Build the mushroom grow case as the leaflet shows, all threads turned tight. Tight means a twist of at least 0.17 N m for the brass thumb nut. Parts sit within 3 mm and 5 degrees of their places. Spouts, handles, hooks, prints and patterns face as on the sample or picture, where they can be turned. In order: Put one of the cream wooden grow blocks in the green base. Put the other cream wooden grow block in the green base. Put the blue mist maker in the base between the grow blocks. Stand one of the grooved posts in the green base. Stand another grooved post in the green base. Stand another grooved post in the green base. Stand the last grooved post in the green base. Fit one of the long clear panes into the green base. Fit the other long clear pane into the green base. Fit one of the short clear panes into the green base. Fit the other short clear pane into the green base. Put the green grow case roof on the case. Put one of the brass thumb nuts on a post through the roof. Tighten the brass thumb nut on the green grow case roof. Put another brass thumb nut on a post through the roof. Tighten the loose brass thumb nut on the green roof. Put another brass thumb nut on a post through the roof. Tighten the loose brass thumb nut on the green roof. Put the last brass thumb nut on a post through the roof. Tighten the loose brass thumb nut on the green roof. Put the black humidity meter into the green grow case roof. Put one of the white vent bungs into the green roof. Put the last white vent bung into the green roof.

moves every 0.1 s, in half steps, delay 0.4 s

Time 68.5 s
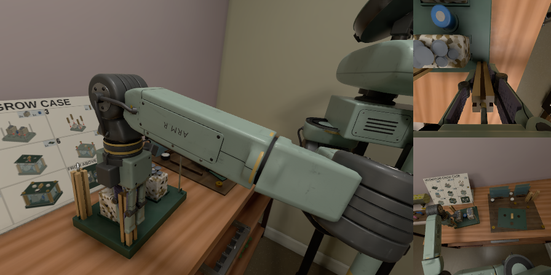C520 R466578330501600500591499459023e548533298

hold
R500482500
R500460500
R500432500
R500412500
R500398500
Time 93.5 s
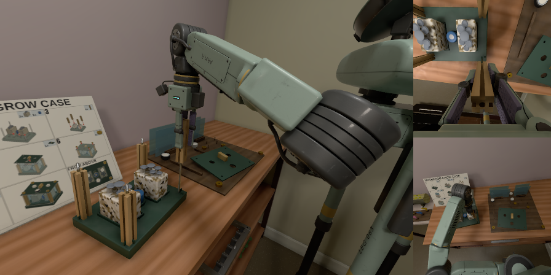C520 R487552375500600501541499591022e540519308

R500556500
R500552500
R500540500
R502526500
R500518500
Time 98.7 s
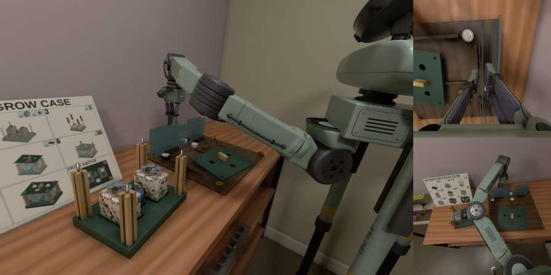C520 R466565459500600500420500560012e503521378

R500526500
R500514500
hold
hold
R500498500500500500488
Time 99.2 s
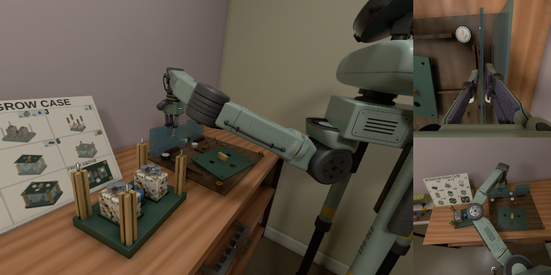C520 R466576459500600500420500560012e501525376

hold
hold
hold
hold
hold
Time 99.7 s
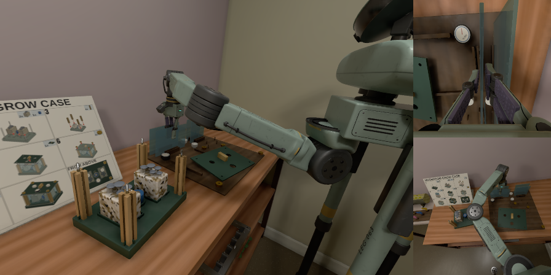C520 R466578459500600500420500560008e501526376

hold
hold
R500480500
R500458500
R499430496
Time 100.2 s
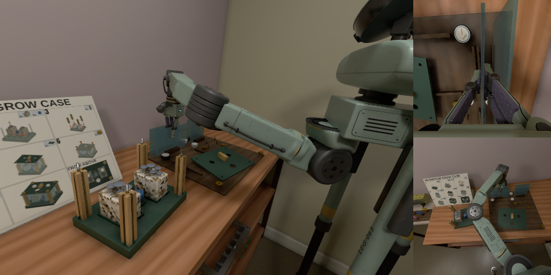C520 R466578459500600500420500560003e501526376

R497414488
R488410466
R479416443500498500500
R471426424500496498500
R469438415500496498500
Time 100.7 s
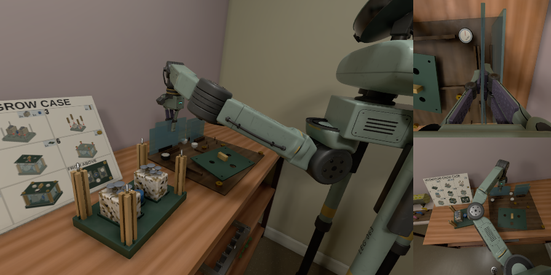C520 R465567458500600500420500560003e502522377

R468448409500494500500
R467454405500492500500
R466458403498492500500
R468460403498490500500
R470462400500488500500
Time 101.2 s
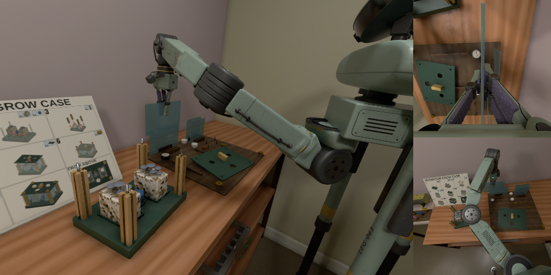C520 R458545437500600500418500557003e507512367

R472464400500490500500e514494460
R473466397498490500500e514496462
R477470395498490500500
R481472394498492500500
R484476393500492500500
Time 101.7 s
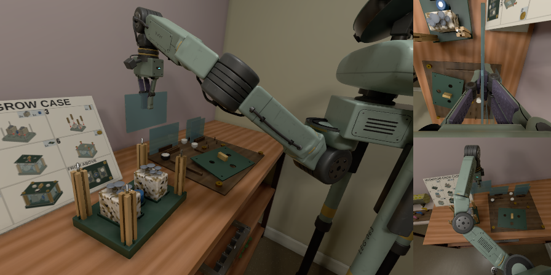C520 R451536413500600501413500550003e511509357

R486486392500494500500
R487498396500496500500
R489518414
R493536440
R495542470
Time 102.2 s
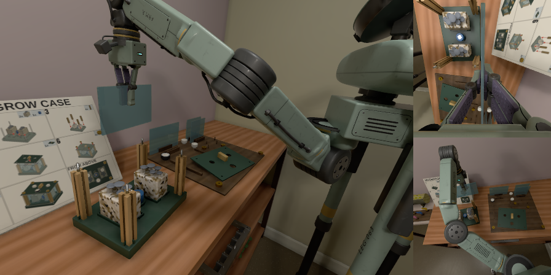C520 R445528382500600500409500542003e517507344

R500536490
R502522500
R500506500
hold
hold
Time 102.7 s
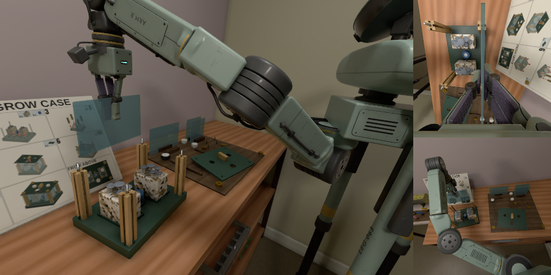C520 R444535367500600500409500541003e519510335

hold
R500504500
R502508500
R502512500
R500510500498500500500
R500510500
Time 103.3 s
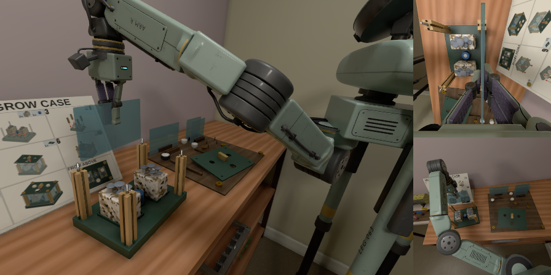C520 R444537367500600500409500541003e520512333

R500510502
R500512500
R500510500
R500510500
R500510500
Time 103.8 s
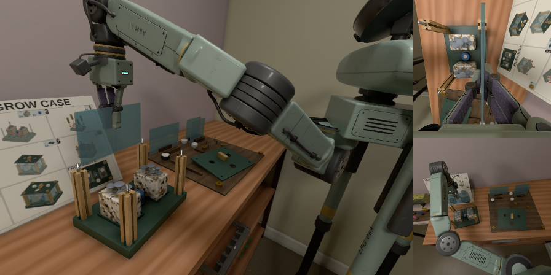C520 R444540367500600499409500541003e520513332

R500510500
R500508500
R500506500
hold
hold
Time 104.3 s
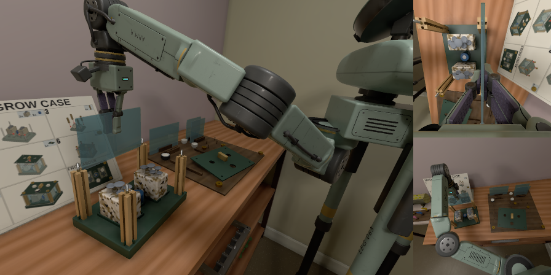C520 R444544368500600499409500541003e520514331

hold
R500516500
R500536500
R500552498
R500560500
R502562500
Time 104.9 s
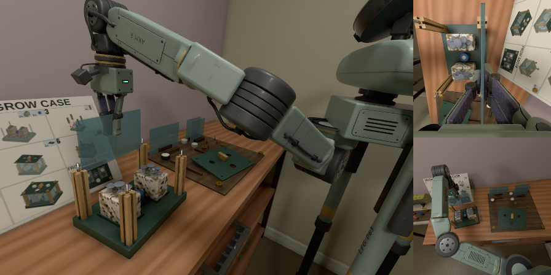C520 R444545368500600499409500541003e520515330

R502560500
R500558500
R500554500
R500542500
R500528500
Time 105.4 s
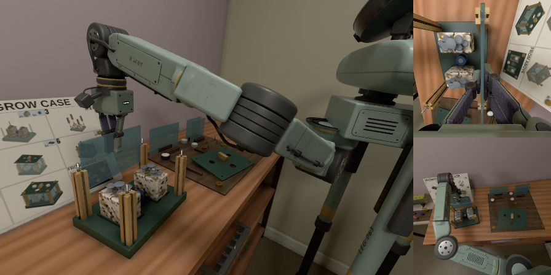C520 R444558367500600499409500541003e520520325

R500520500
R500516500
R500510500
hold
hold
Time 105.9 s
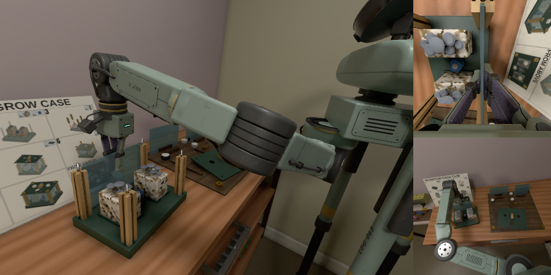C520 R444571367500600499409500541003e520526322

R500500500500498500510
R500500500500498500507
hold
hold
hold
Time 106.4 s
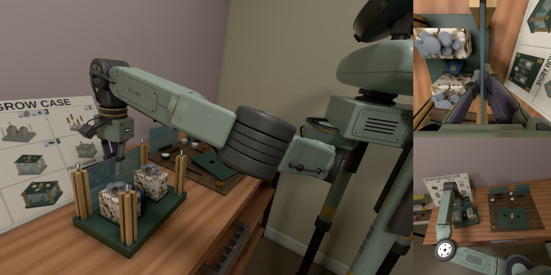C520 R444573367500600500409500541003e520527321

hold
R500480500
R500456500
R500428500
R501410504
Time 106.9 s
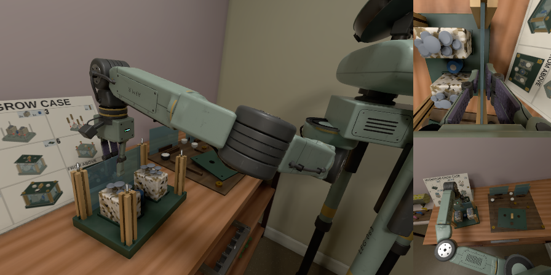C520 R444573367500600499409500541013e520527321

R503402516
R505408534500502500507
R508426562
R511446588e480478556
R515474603498502500500
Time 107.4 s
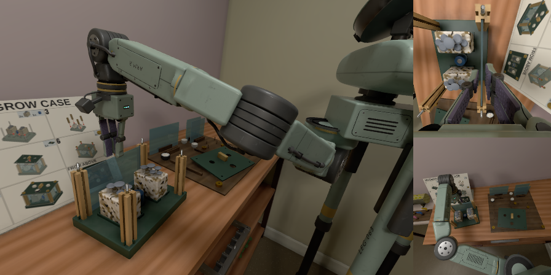C520 R444556368500600500409500541013e520520325

R514490612500504500500
R515500613500506500500
R514506612500508500500
R517510613502508500500
R516510609502508500500
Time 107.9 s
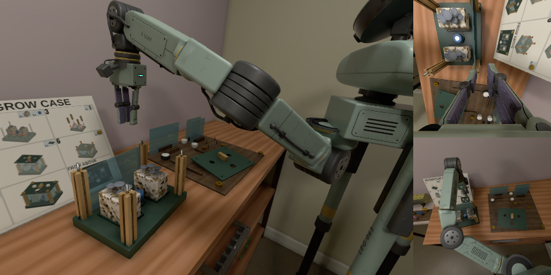C520 R447541392500600499410500543020e515512342

R518512609500508500500
R518512611500508500500
R519514613502508500500
R518516609502506500500
R520522608500504500500
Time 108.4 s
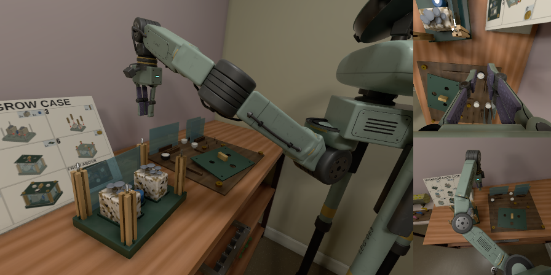C520 R451543419500600499413500549020e510512355

R519530602500504502500
R516544591
R514556571
R507550541
R503540516
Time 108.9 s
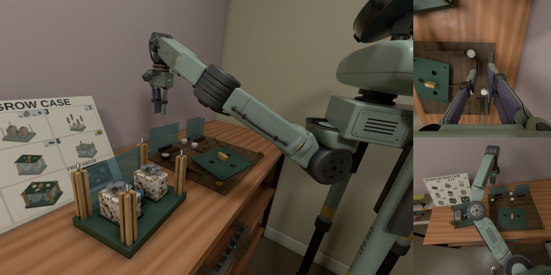C520 R456548449501600499416501553020e506514378

R501522504
hold
hold
hold
R498516500502502500500
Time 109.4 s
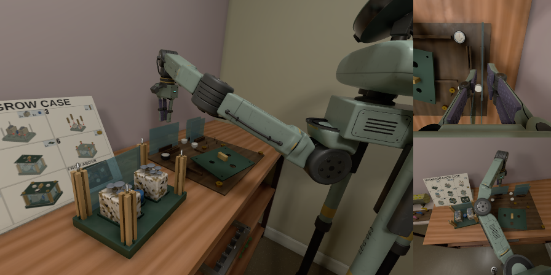C520 R458560462500600499416500554020e504520387

R498536500
R498556498
R500564498
R502566500
R500560500
R500544500
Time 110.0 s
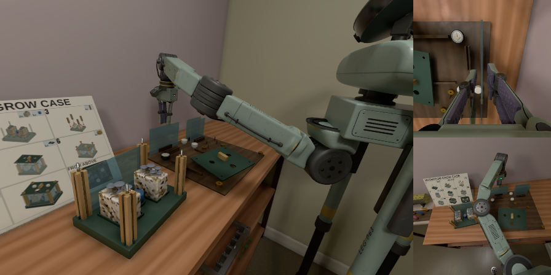C520 R458566462500600500416500555020e502523385

R500532500
R500516500
hold
hold
hold
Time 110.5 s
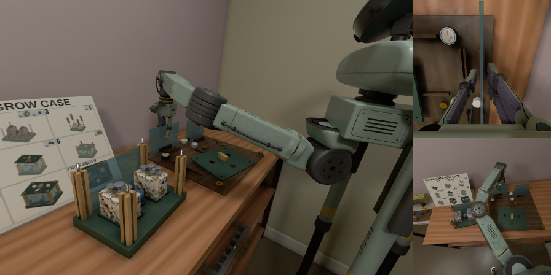C520 R458580462500600500416500555020e500528383

R500500500500500500480
hold
hold
hold
hold
hold
